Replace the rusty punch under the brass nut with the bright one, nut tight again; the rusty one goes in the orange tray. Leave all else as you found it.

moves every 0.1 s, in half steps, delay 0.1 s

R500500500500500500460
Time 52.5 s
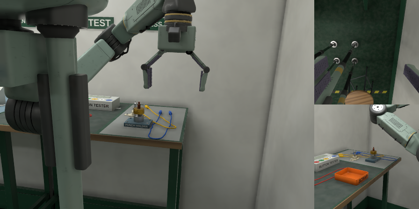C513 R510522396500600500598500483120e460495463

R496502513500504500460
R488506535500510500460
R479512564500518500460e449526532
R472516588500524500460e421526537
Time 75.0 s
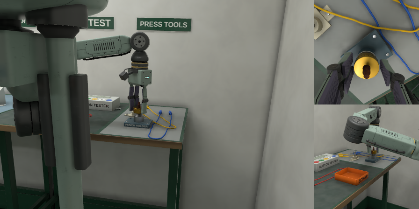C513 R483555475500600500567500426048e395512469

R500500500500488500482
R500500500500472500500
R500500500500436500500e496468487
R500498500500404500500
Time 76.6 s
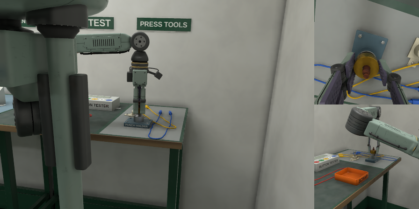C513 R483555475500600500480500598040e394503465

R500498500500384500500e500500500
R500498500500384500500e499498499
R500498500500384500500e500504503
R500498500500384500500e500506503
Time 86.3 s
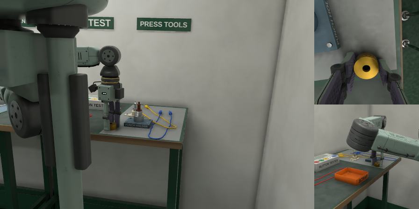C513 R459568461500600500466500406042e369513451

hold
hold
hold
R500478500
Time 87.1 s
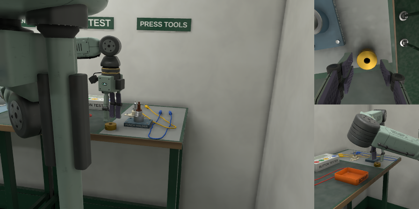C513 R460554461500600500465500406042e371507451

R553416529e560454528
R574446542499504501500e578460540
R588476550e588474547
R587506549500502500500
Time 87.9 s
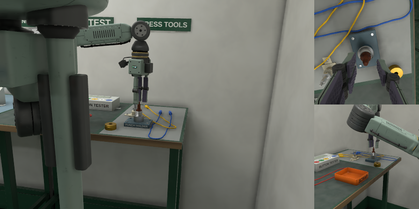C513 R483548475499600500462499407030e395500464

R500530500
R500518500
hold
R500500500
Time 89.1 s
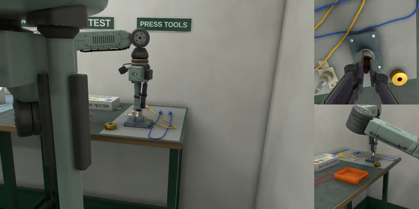C513 R483552475500600500462500407009e394502464

R499486501
R499470501
R500458500
R494456500
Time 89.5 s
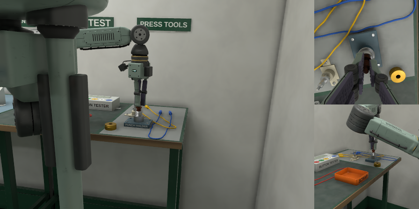C513 R483547475500600500462500407009e395500463

R465464502e473496485
R428476502e440512475
R402488502
R388496502
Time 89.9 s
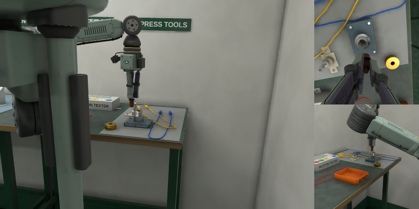C513 R471541475500600500462501407009e384501458

R383500502
R383500502e410518429
R383500502e416508417
R381500501e423510413
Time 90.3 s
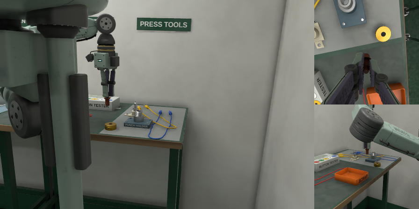C513 R450541475501600500462501407009e370505448

R384500504e434500407
R384500504e441506409
R383500502e451502407
R385502502e460502410
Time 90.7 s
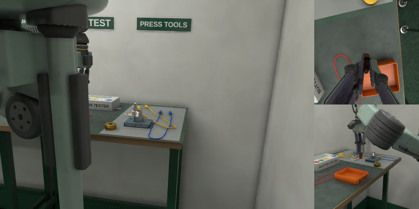C513 R425541475501600500462500407009e355506428

R390514504e468496410
R405526502e475500422
R434540502e483510449
R470540502
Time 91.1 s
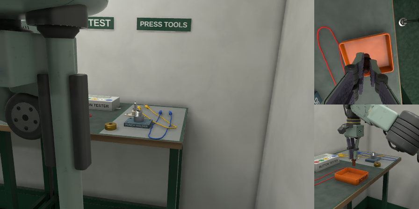C513 R404545476500600500462500407009e348507410

R492528500
hold
R500500500
hold
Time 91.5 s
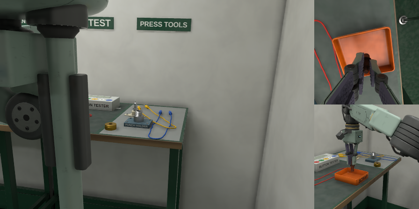C513 R401550476500600500462500407009e346509407

hold
hold
R500514500
R500528500
R500536500
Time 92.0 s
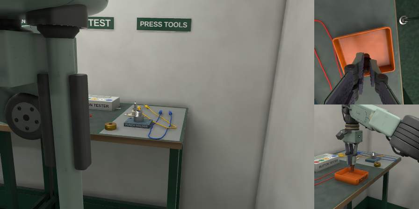C513 R402550476500600500462500407009e346509407

R500532500
R500526500
R500522500500500500521
hold
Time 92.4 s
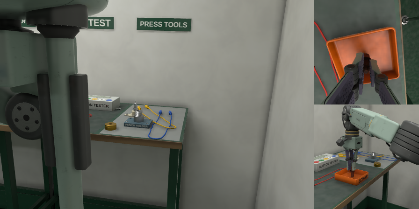C513 R401558476500600500462500407009e345513407

hold
hold
hold
hold
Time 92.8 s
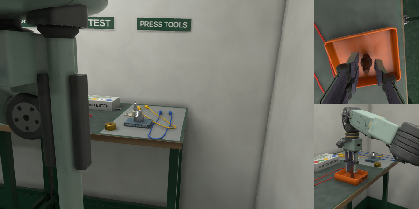C513 R402559476500600500462500407030e345513407

hold
hold
R500470500
R506442503500500500510
R533442512
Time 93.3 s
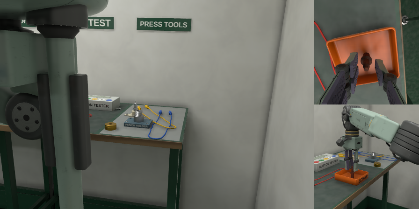C513 R402555476500600500462500407030e345512407

R565464525
R589486535
R599496539
R604500540e552476590
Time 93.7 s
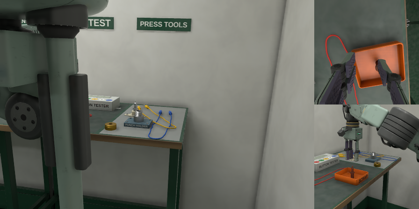C513 R416548482500600500462500407040e351504417

R601500540e554482587
R604500540e560488587
R604500540e563512596
R604500540e567516591
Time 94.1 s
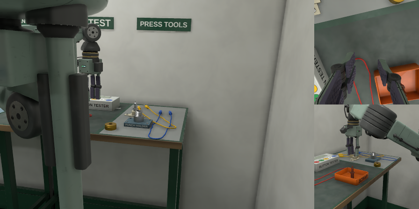C513 R437548490499600499462499407040e363499436

R601502540e573502577
R604500540e581490566
R604500540e585492562
R599500539
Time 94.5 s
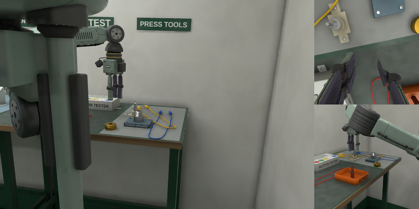C513 R461548500499600499462499407040e383500457

R591500536
R571504528
R547508521
R523506511
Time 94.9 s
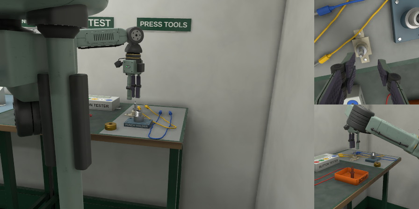C513 R476549506499600499462499407040e397500465

hold
hold
hold
R500520500
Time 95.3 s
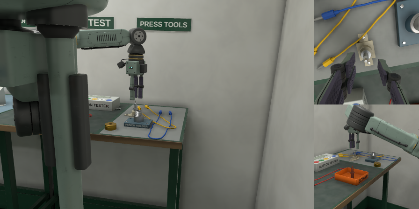C513 R477549506500600500462500407040e398500465

R503538500500500500481
R503546500
R501540501
R500524500
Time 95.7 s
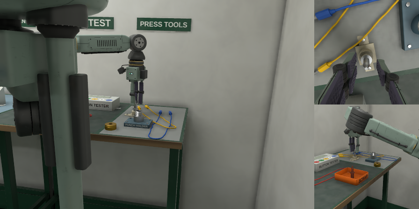C513 R478556506500600500462500407032e397502466

hold
hold
R499500499500500500479
hold
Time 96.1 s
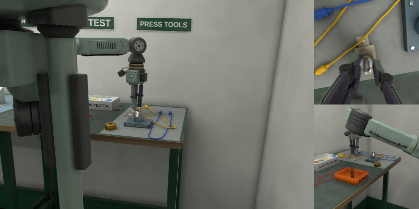C513 R478558506500600500462500407021e397504466

R500500500
hold
hold
hold
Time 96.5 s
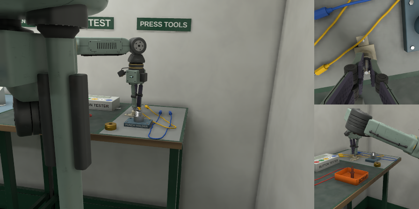C513 R478558506500600500462500407010e397504466

hold
hold
hold
hold
R500476500
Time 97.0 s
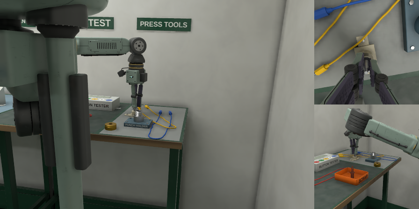C513 R478558506500600500462500407009e397504466

R500450497
R503428483
R507426465e501474487
R514442432e493498496
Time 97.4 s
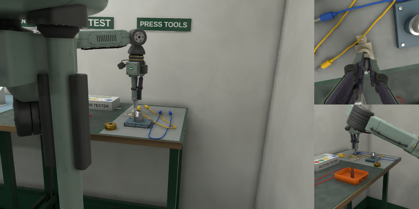C513 R478548504500600500462500407009e398500465

R516468404e489504497
R519488390
R520498391
R515510416
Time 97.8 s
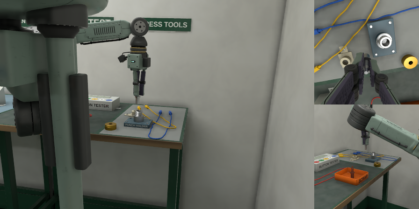C513 R482541485500600501462501407009e396498463

R508518446
R504514473
hold
hold
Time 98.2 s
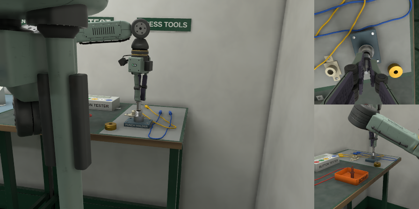C513 R483544475500600500462500407009e395496462

hold
hold
R500502500
R500506500
R500508500
